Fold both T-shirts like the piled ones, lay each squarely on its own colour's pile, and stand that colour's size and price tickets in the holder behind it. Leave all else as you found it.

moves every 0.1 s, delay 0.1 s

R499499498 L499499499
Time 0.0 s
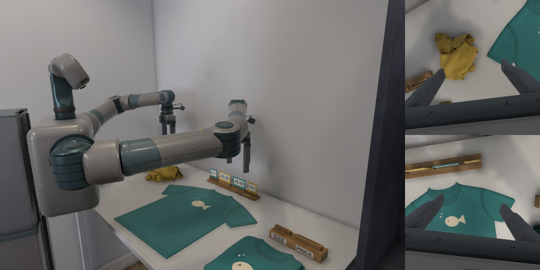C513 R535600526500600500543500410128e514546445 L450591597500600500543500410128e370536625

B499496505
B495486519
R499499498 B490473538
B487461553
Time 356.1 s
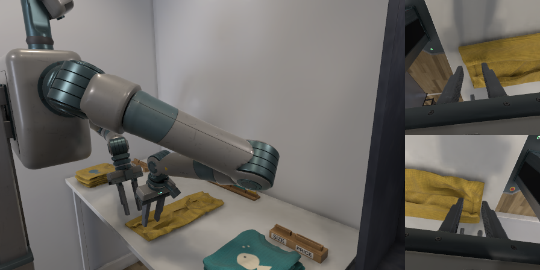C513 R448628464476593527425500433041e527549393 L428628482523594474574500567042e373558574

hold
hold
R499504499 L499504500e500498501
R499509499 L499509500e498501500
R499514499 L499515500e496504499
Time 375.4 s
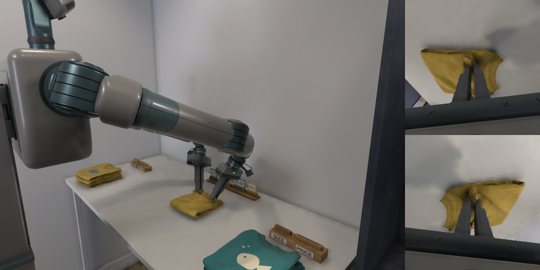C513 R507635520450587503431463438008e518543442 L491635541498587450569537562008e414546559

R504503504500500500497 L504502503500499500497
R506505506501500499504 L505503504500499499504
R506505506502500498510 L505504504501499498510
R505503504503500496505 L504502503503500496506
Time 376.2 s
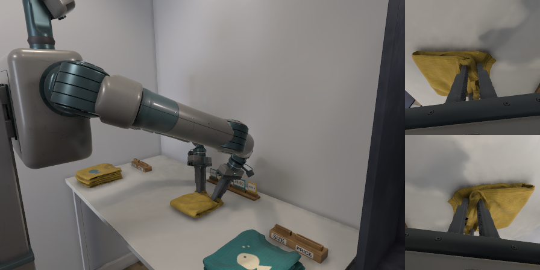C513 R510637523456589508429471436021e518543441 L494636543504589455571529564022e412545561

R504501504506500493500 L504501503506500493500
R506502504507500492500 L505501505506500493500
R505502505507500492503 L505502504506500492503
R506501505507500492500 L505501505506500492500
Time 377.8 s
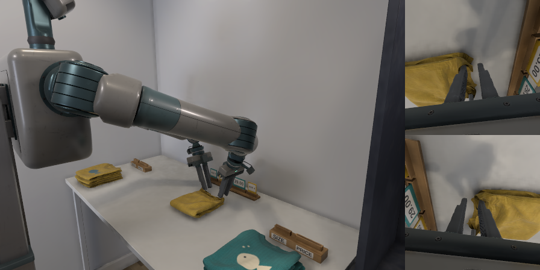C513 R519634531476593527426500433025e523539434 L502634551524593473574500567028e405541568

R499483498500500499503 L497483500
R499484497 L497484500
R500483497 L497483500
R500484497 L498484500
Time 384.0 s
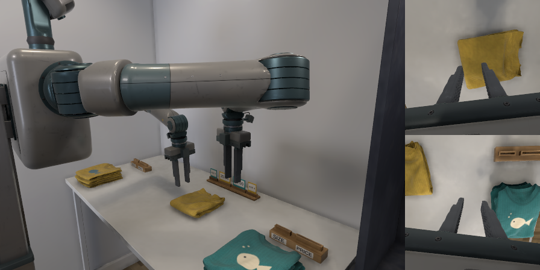C513 R523586460500600500553500415039e536501378 L474617512507600507574491566042e416524566

L498558485504500494500
L498556492502500496500
L498544497
L498528499
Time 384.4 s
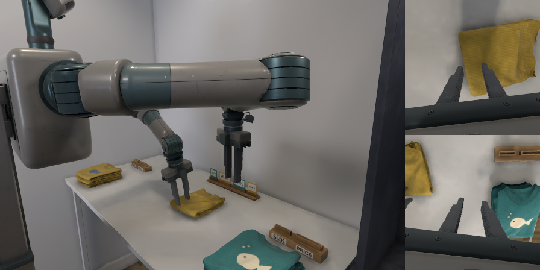C513 R523586460500600500553500415039e536501378 L475635508512599512573483566042e418536561

hold
hold
hold
hold
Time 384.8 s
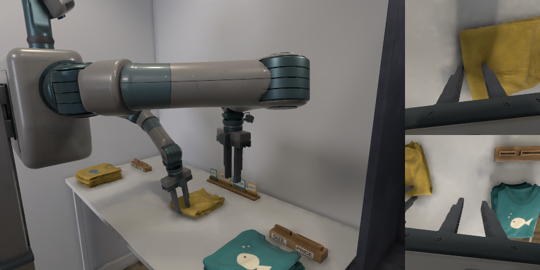C513 R523586460500600500553500415039e536501378 L474640507513598512573482566042e417538560

hold
hold
L499499500
L500499500
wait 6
L499501500
hold
L499502500
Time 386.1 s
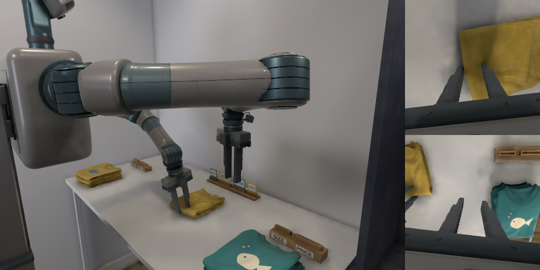C513 R523586460500600500553500415039e536501378 L475640507513598512573482566042e418538560

L499502500
L499503500
L499503501
L499503501
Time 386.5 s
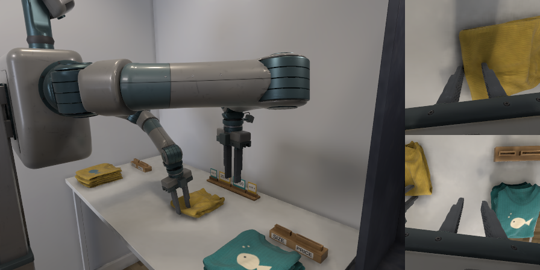C513 R523586460500600500553500415039e536501378 L475641508513598512573482566042e418539560

hold
L499501500500500500493
L499500501
L500500501500500500493
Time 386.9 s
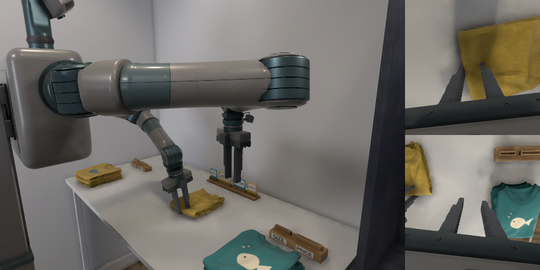C513 R523586460500600500553500415039e536501378 L475641508513598512573482566035e418539559

L500501502
L501502502500500500490
L501501502500500500490
L501501502499500500497
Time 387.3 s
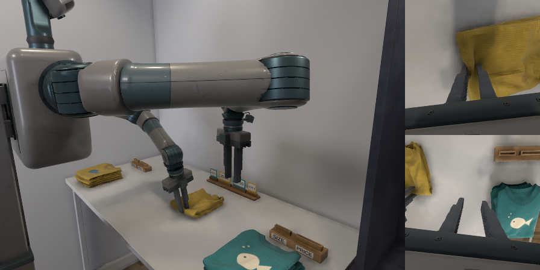C513 R523586460500600500553500415039e536501378 L476641508514598512573482566020e418539559

L502501503
L502501504499500500491
L502501504500500500491
L501502504500500500497
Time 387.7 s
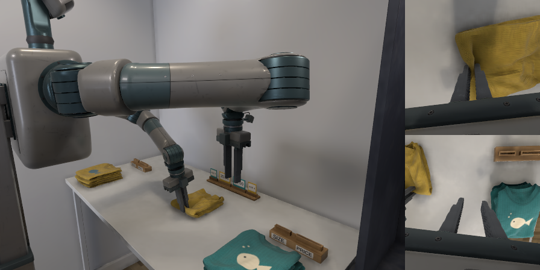C513 R523586460500600500553500415039e536501378 L477641509514598512573482566010e418538560

L501501503500500500496
L500501502500500500495
hold
hold
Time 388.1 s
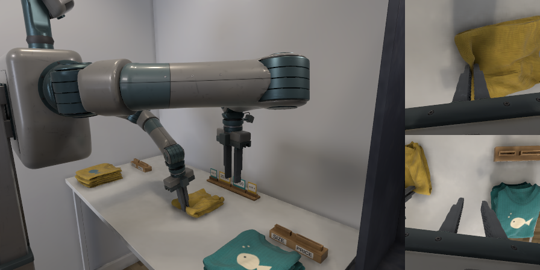C513 R523586460500600500553500415039e536501378 L477641509514598512573482566007e418538560

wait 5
L501490503500500501500
L503481505
L506470507499500502500
L508464508
L509458508498500502500
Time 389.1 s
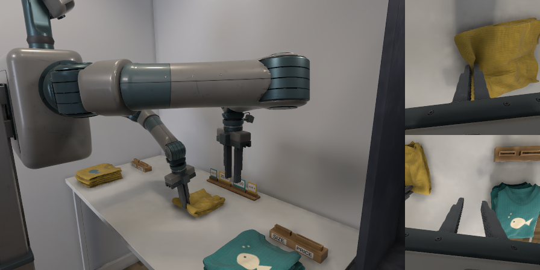C513 R523586460500600500553500415039e536501378 L479634511512599511574484566006e418533561

L509454509499500502500
L509451510498499503500
L509449510498500503500
L508448510497500504500
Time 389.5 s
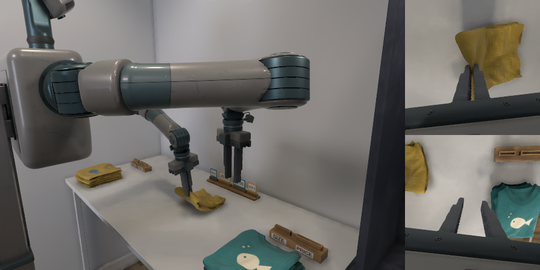C513 R523586460500600500553500415039e536501378 L482619514510599509574487566006e418524564

L507447510497500504500e500465507
L505446510496500504500e501465505
L505446510496500504500
L501448509497500504500
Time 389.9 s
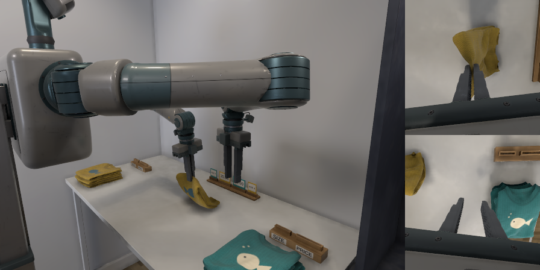C513 R523586460500600500553500415039e536501378 L484605517506600506574492567006e418513567

L497449507497500504500
L492452505497500504500
L490455504
L489459503498500503500
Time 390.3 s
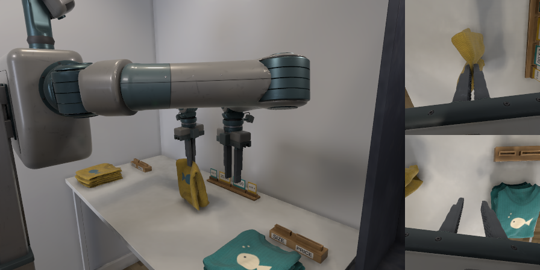C513 R523586460500600500553500415039e536501378 L484590519502600502574497567006e415504569

L489464503498500503500
L492474502
hold
hold
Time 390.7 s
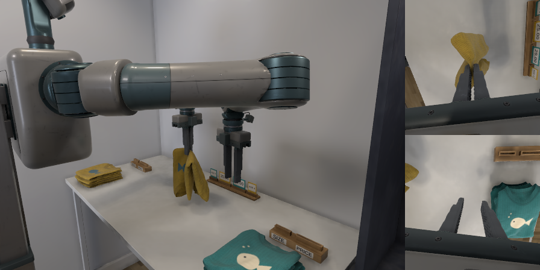C513 R523586460500600500553500415039e536501378 L481579520500600500574500567006e413499570

hold
hold
hold
hold
